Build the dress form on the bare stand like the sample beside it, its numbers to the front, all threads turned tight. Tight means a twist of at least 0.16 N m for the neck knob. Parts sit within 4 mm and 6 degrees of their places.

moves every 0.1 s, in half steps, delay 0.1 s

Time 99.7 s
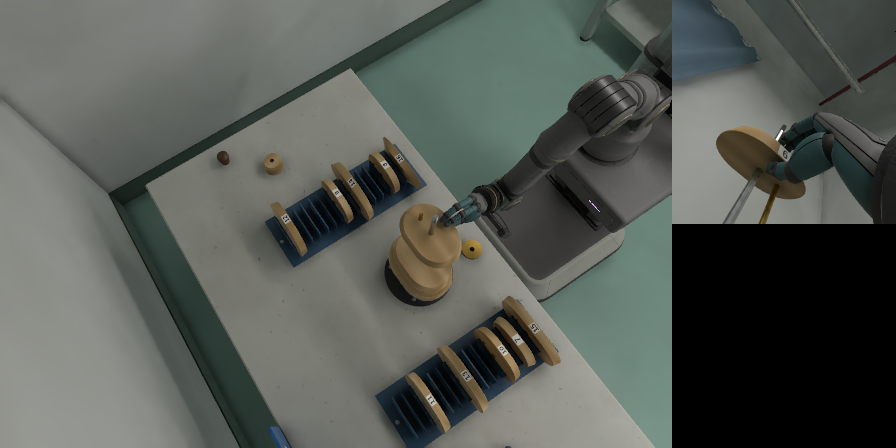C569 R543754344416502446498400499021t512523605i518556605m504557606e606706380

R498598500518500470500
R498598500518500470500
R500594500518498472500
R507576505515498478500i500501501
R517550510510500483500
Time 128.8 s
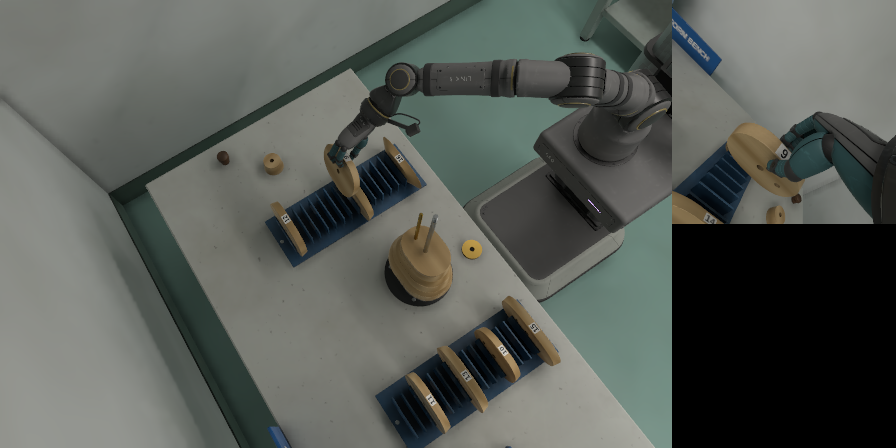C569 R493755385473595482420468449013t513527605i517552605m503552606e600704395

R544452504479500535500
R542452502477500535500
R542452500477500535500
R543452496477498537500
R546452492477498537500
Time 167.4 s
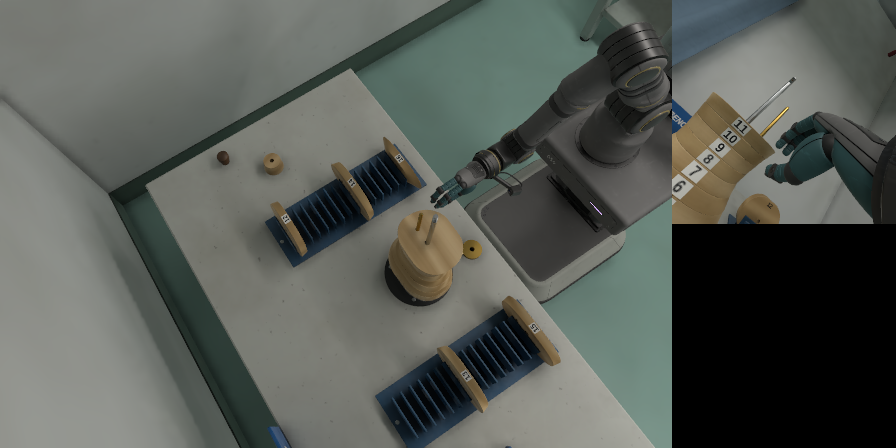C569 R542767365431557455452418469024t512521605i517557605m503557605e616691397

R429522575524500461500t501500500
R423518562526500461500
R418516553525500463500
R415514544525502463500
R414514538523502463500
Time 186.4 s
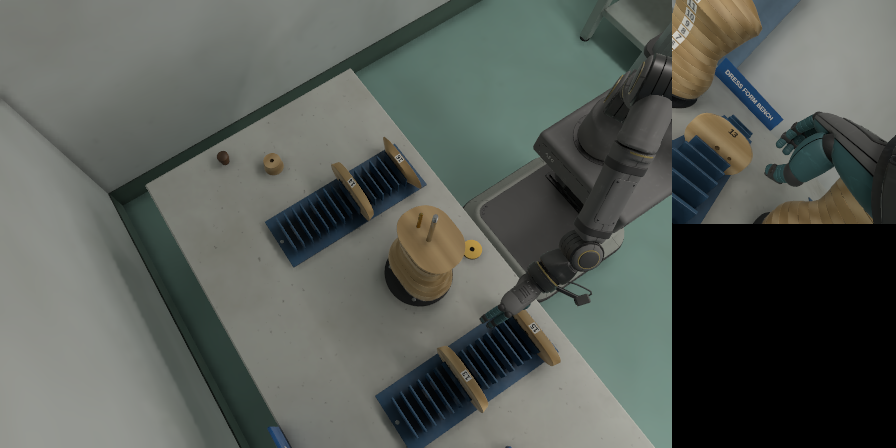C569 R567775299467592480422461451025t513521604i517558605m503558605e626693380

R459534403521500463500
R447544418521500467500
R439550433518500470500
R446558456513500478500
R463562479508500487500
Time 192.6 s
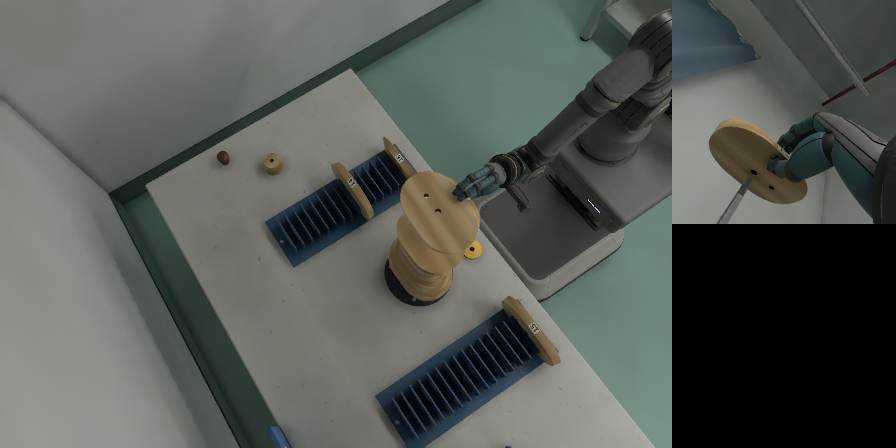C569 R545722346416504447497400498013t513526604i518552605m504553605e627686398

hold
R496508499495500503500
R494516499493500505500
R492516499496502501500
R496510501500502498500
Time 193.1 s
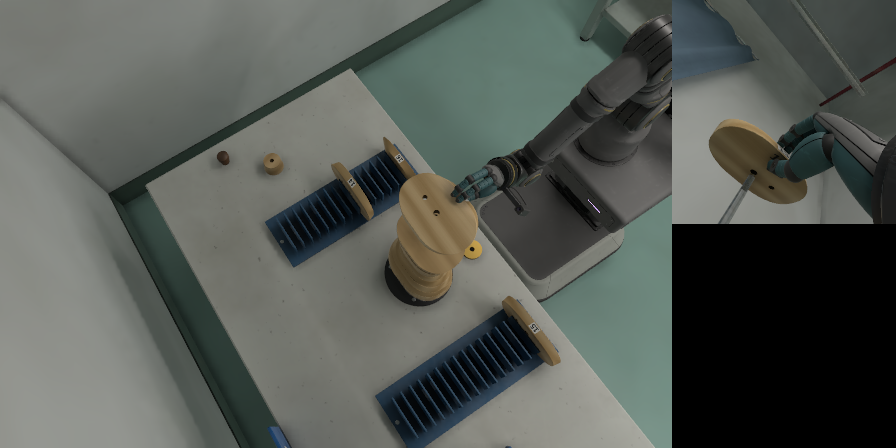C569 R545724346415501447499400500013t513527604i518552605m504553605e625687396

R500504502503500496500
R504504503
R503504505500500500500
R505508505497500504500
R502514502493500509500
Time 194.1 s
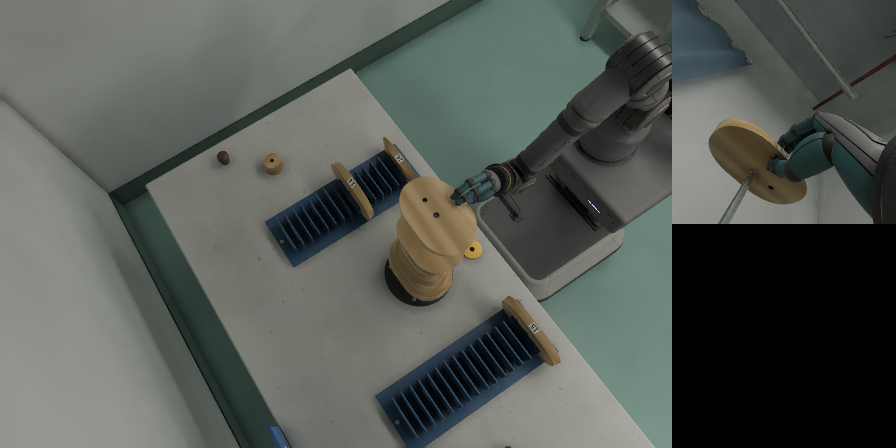C569 R545728346415494447504400504013t513527604i518552605m504553605e619691391

hold
hold
R498514502
R498532500502502500500
R498552500502502502500
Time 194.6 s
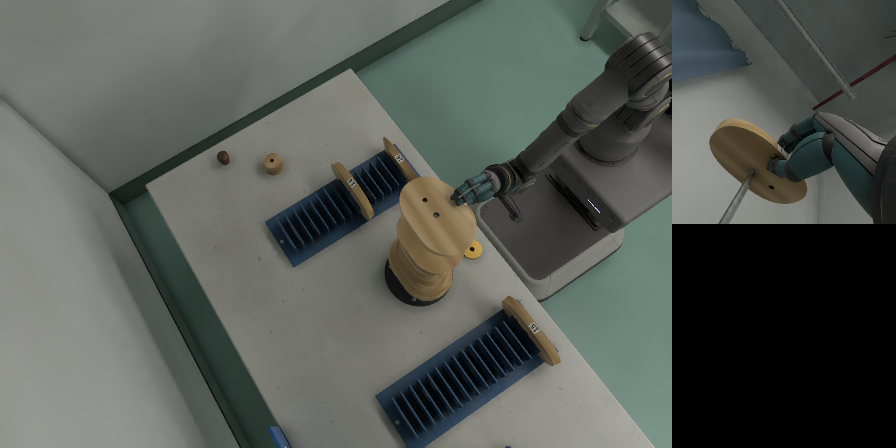C569 R545729346415494447504400504013t513527604i518552605m504553605e619691391

R500558500499502504500
R500552502
R498538502
R498524500
R498518500
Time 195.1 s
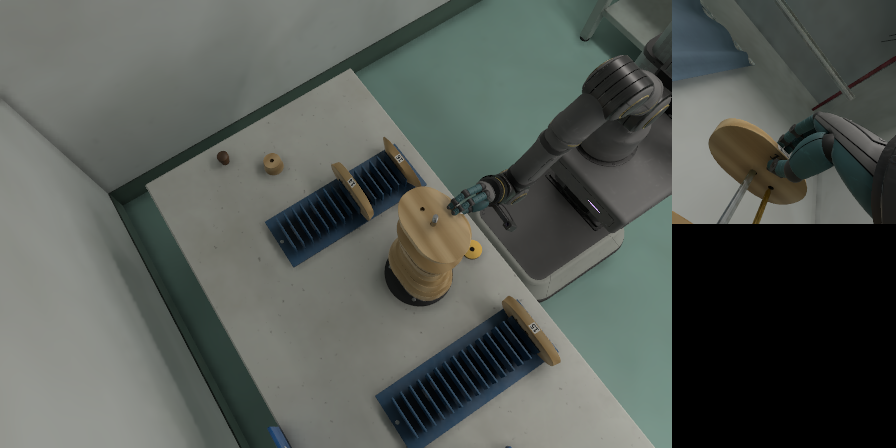C569 R545740346415493448506400504013t513527604i518552606m504553605e611698385

R500520502e503516468
R500518502e515518452
Re518514458
hold
hold
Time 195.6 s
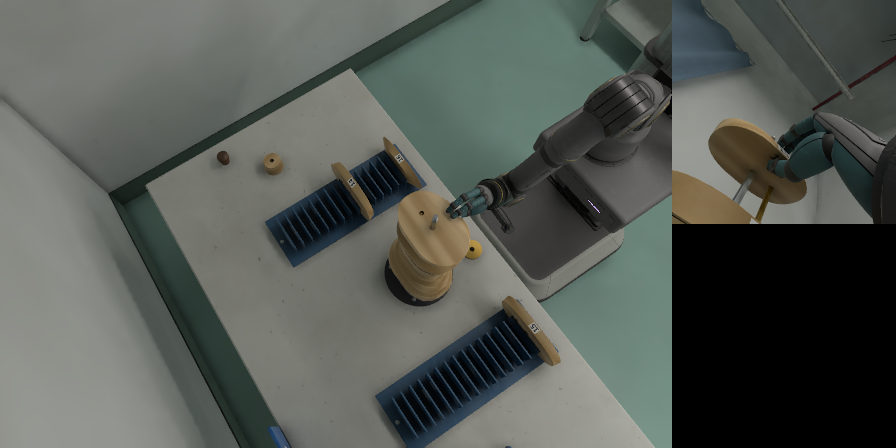C569 R545744346415493448506400504013t513527604i518552606m504553605e612702378

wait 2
R500500500t502509498i500493498m500498499
R500502500t501500500i500499500m500499500
R500506500t500499500i500501500m500501500e506508483
R498508502500500498500t500499500i500502500m500502500e514510474
R500510500505498491500t500499500i500502500m500503500e521498483
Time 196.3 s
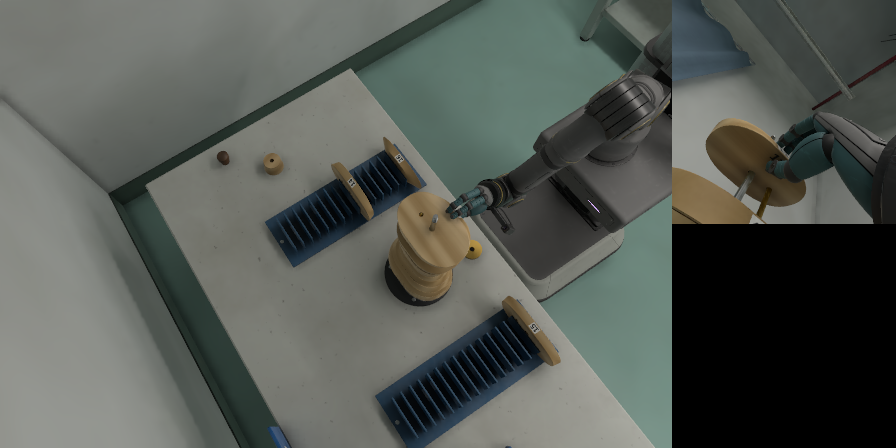C569 R545745346415493448506400504017t514524605i518553606m504553605e612702377

R500512502513498480500t500498500i500503500m500503500e524480503
R502516502518498470500t499496500i500505500m500503500
R502518502523500465500t499496500
R502520502523500463500i500502500m500502500
R504520503523498463500
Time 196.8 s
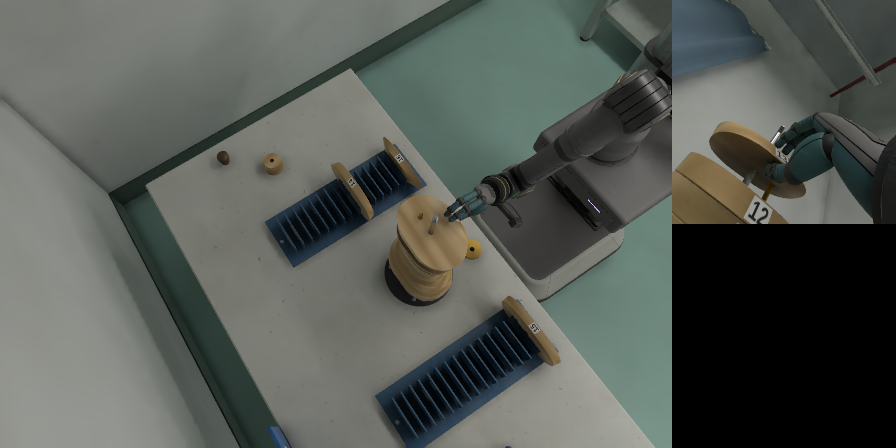C569 R545749346416516448487401492026t513520605i518558606m504557605e618698378

R511516508518498470500
R516512514515498478500t500501500
R518510531510500483500
R511512548510500483500
R488524573513500478500
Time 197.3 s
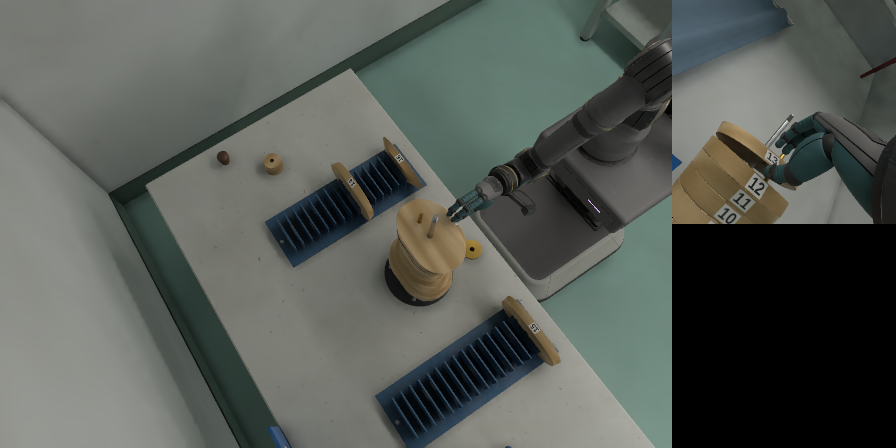C569 R549753350422539450467408479026t513520605i518558606m504558605e625690387

R461536589518500470500
R440544598521500465500
R434544598523500463500
R430542591523500463500
R428538581526500461500
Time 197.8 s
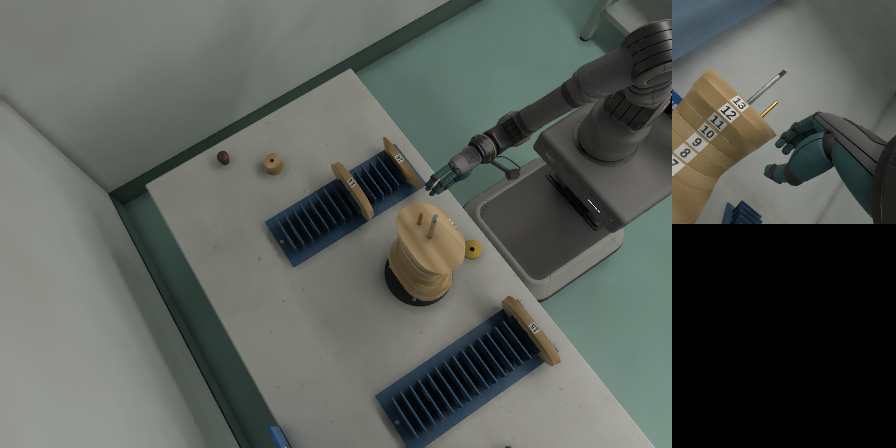C569 R539763370435563458447423466026t513520605i518558606m504558605e624688395

R424534568526500461500
R419530557526500461500
R418528549525500463500e456528486
R417526543525502463500e450536483
R416524539525502463500e444542482
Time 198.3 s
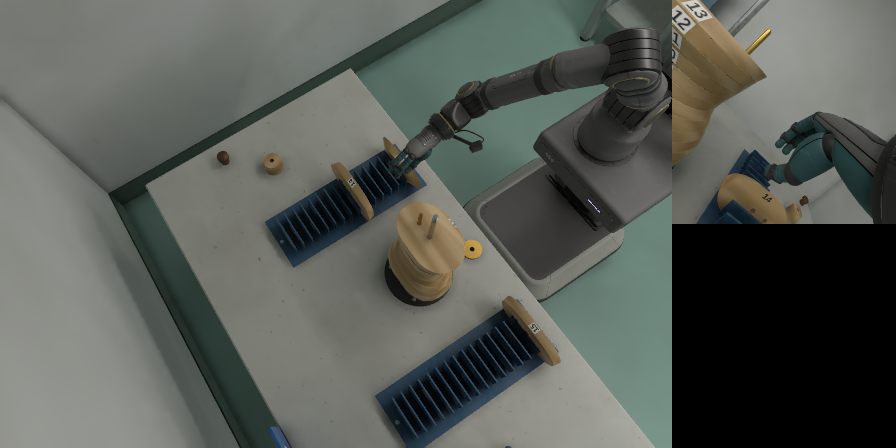C569 R522771385458587472427450453026t513520605i518558606m504558605e615691395

R414526534524502461500e436552485
R413534528524500461500e426568483
R414546520523500463500
R417564504523500465500
R425578489521502469500
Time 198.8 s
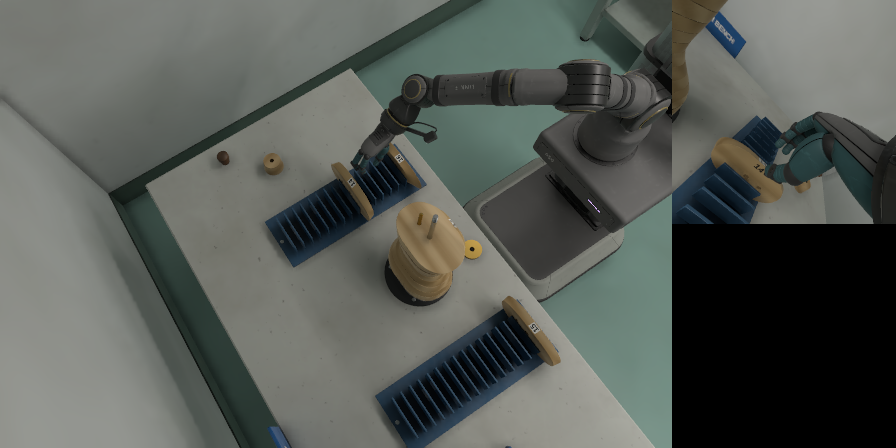C569 R503780393487599491417484446026t513520605i518558606m504558605e600705391

R448580484515502478500
R473572488508500489500
R491562495
R498552498
R500534498
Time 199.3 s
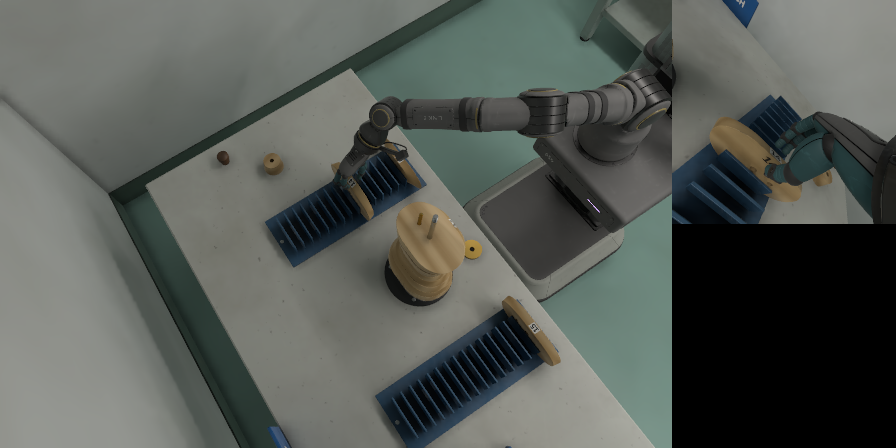C569 R494797391500600500416500446026t513520605i518558606m504558605e588725391

R500516498500500500500
hold
hold
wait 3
R502498500
hold
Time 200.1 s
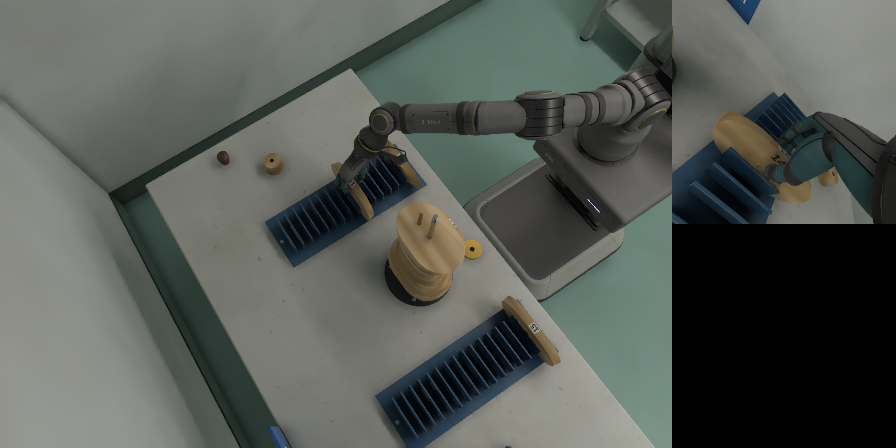C569 R494800391500600500416500446026t513520605i518558606m504558605e587727391

R502498498
hold
hold
hold
R498500502t500504500i500495500m500497500
Rt500506500i500493500m500495500
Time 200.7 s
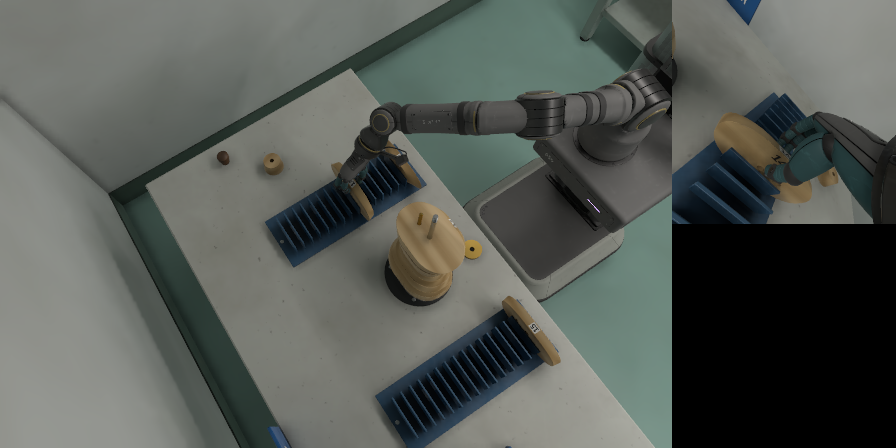C569 R495800390500600500416500446026t513520605i518558606m504558605e587727391

Rt500506500i500493500m500495500
R498500500t500506500i500493500m500495500
Rt500501499i499498499m500495499
Rt500501499m500494500
Rt500507498i499493498m500499499
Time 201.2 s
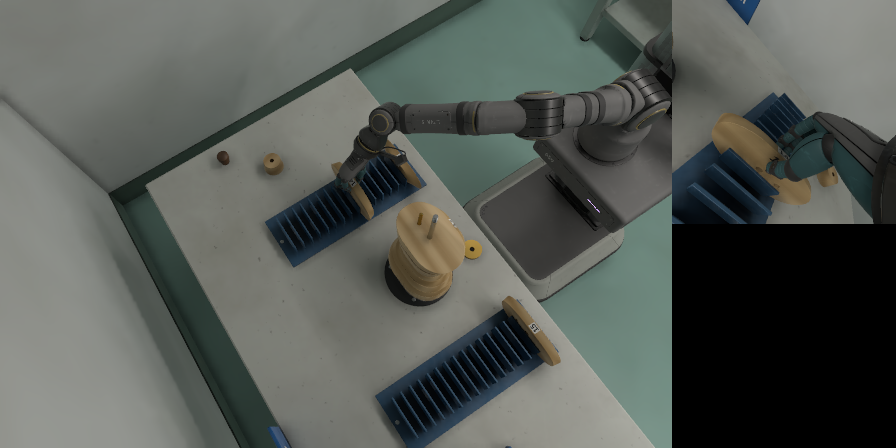C569 R494800391500600500416500446016t513524605i518552606m504552605e587727391

Rt501515496i500490497m500498499
R500498500t502522494i500486496m500497498
R500490500t502522493i499486495m500495498
R500462500
R500430500t502520493i498485494m500494497
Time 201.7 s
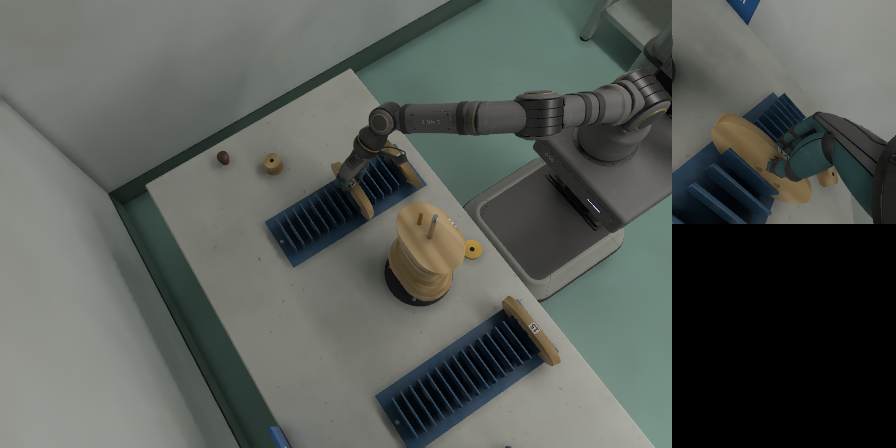C569 R494799391500600500416500446013t513526605i518551606m504552605e587727391

R502400502
R502382502
R502374500
R504374501497500504500
R512388500490500515500
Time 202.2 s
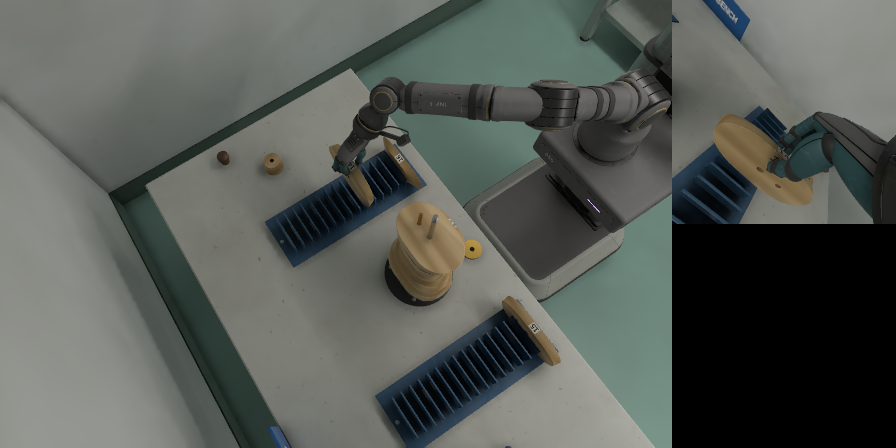C569 R494775391500600500416500446013t513526605i517551606m503552605e590719391

R522404499484500526500
R531426498479500533500
R535440499477500535500
R536450499477500535500
R535452499477500535500
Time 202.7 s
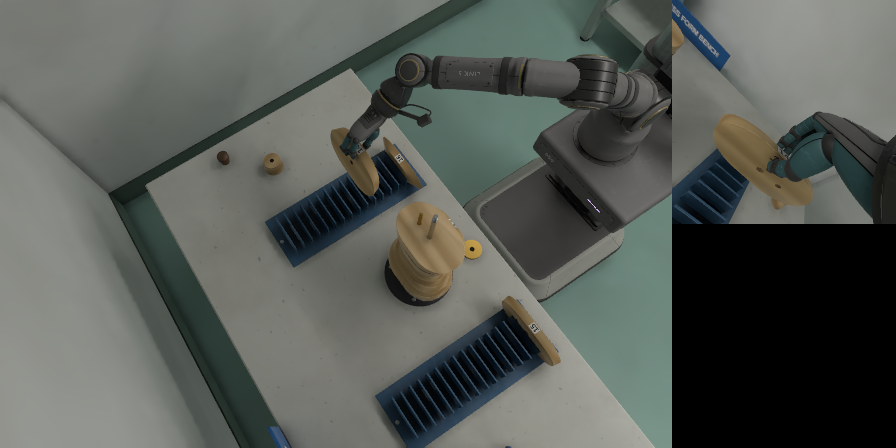C569 R499756390478596486419473448013t513526605i517551606m503552605e602703392

R535454497477500535500
R533454499477500535500
R535454497477500537500
R535454495477500537500
R536454491477500537500t501520493m500495498
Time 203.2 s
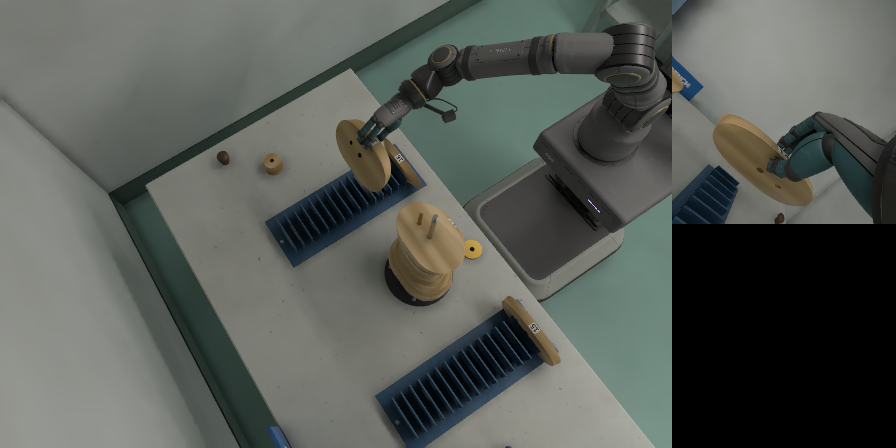C569 R507745389452582469431442456013t513526605i517551606m503552605e614692398

R534454487477500535500
R537454481477500535500
R538454475477500537500
R541454469477500537500
R542456462477498537500
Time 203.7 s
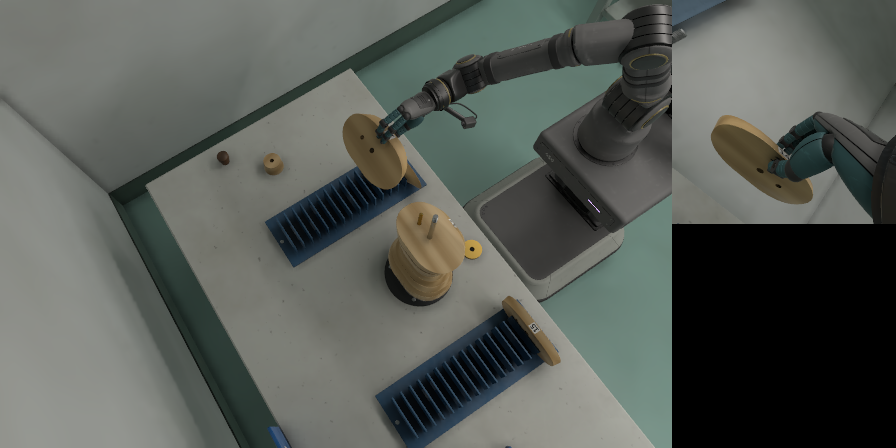C569 R515734384431557456451418470013t512526605i517551606m503552605e622687402

R545456452477498537500
R548456444477500537500
R552454435477500537500
R555458429477500535500
R558466417479500533500
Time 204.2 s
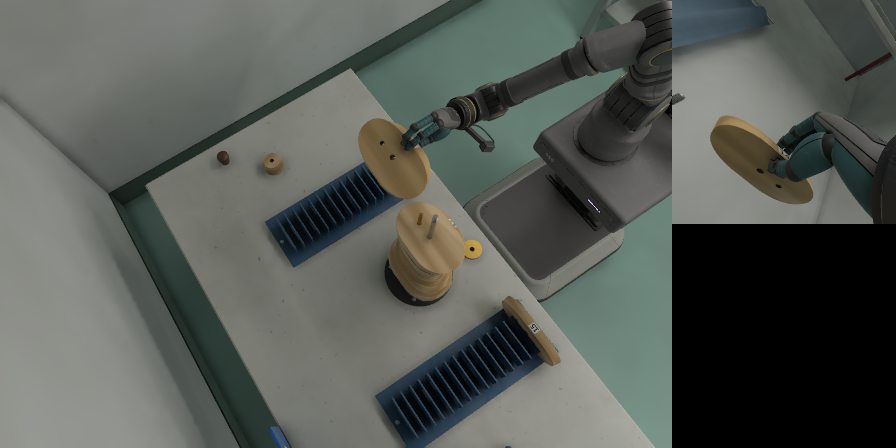C569 R526722372419526448478403486013t511526605i517551606m503552605e627685402

R562476406482500530500
R563490396487500522500
R561504398492498513500
R548518416495498507500
R532526442
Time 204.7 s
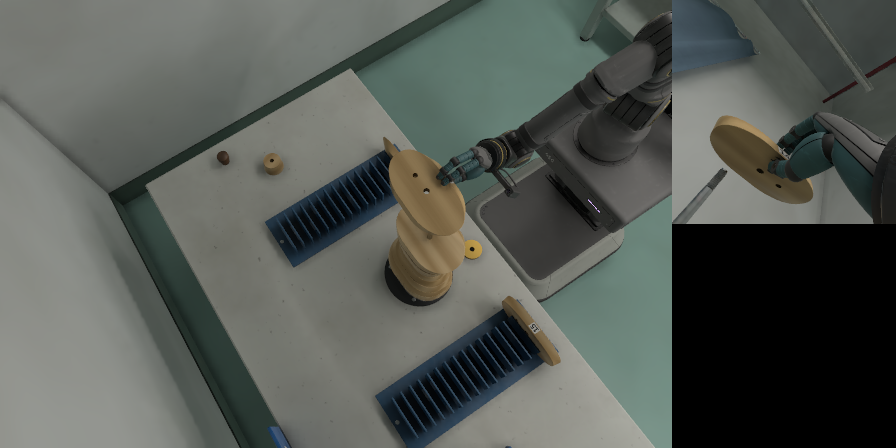C569 R540718350416505446495400497013t511526605i517551606m503552605e629685397

R514522470
R506510489500500502500
hold
hold
R498500502
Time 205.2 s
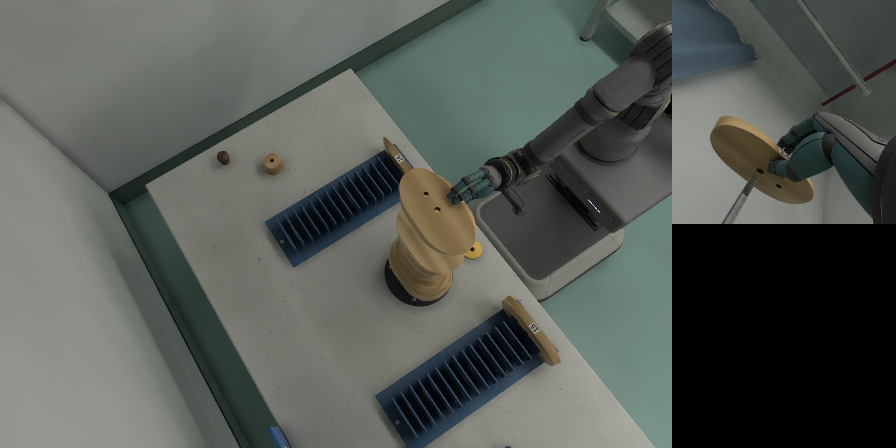C569 R543722344416503446497400498013t511526605i517551606m503552605e628687393

hold
hold
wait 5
R496508499496498497500
R492516497495496493500
R492516497497496492500
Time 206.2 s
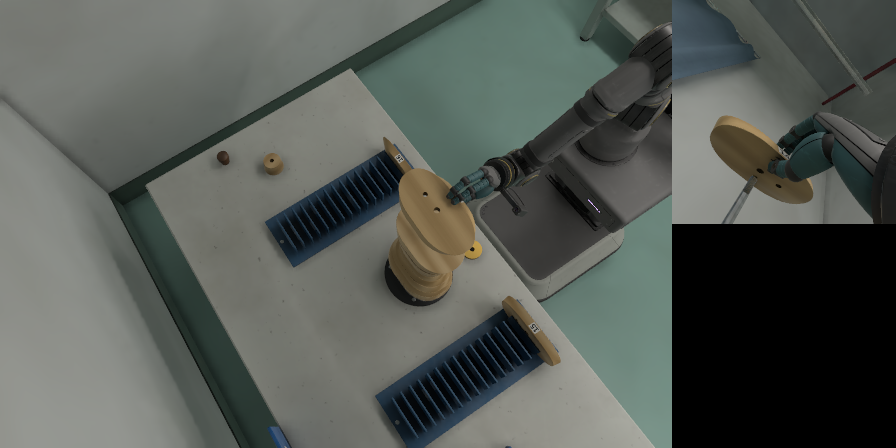C569 R543723344416503446496400499013t511526605i517551606m503552605e627687392

R496510499501498490500
R502504502
R504504503
R504506503500500502500
R504506503497500504500t504520493i500486495
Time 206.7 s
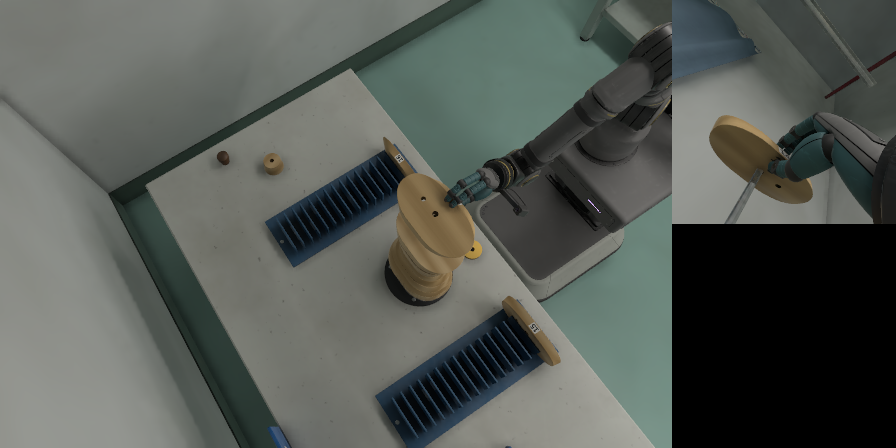C569 R543725344417508445491400499013t511526605i517551606m503552605e627687392

R502512502495500509500
R500518502492500513500
R500516502492500511500
hold
hold
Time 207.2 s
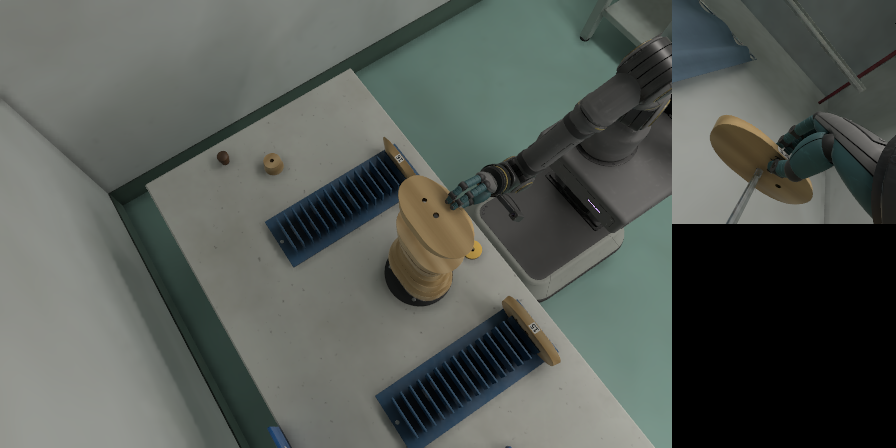C569 R543728344417500444498400503013t512526605i518551606m503552605e623690388

hold
R498514500502500500500e496510483
R498532498502502502500e488520472
R500552498
R500558500497502504500
R498550502
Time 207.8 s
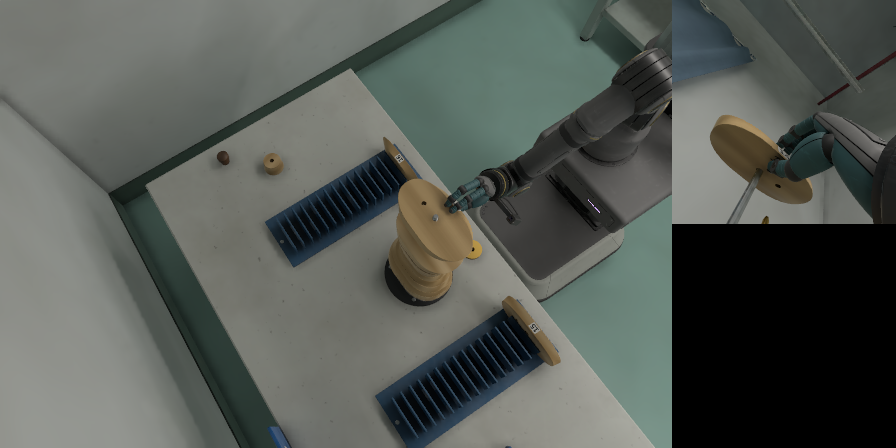C569 R543733344416499445499400503013t512526605i518551606m503552605e620694383

R498538500
R498524500
R500516500
R498516502
R500516502
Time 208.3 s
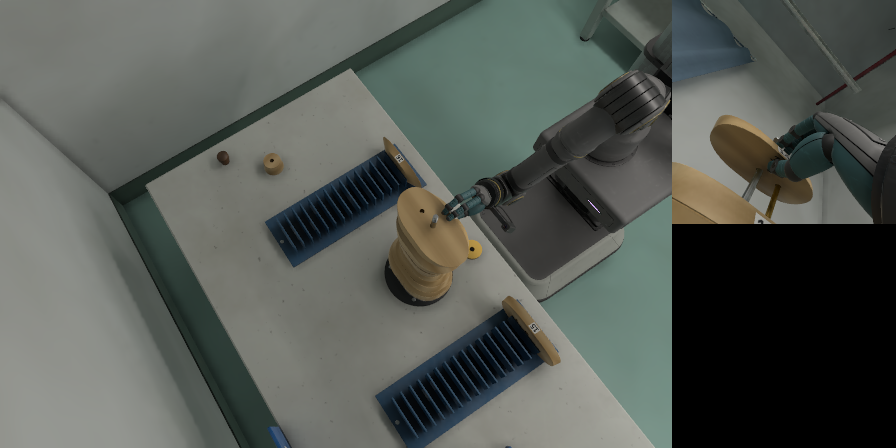C569 R543742344416498445500400504013t512526605i518551606m503552605e615700378

R500512502
hold
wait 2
R498500500t501510497i500493498m500497499
R498502500t500499500i500499500m500499500
Ri500501500m500501500
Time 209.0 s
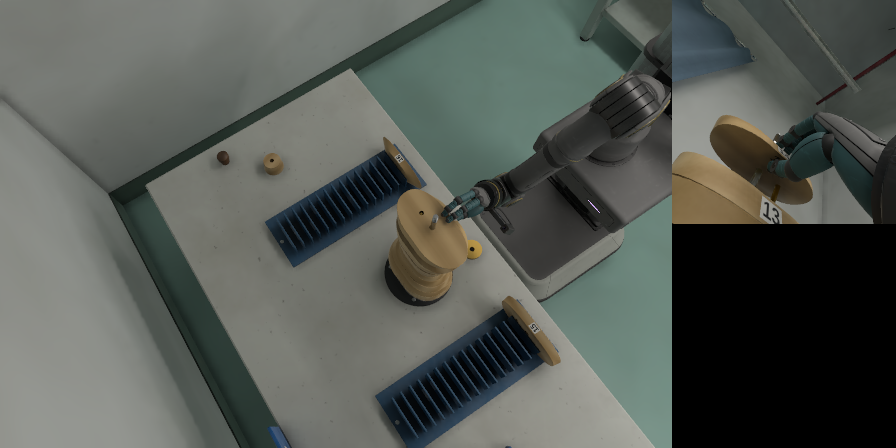C569 R543744344416498445500400504014t512526605i518551606m503552605e614701377

Rt500499500i500502500m500502500
Rt500499500i500503500m500503500
Rt500498500i500503500m500503500
Rt501495499i500507499m500505499
Ri500505499m500503500
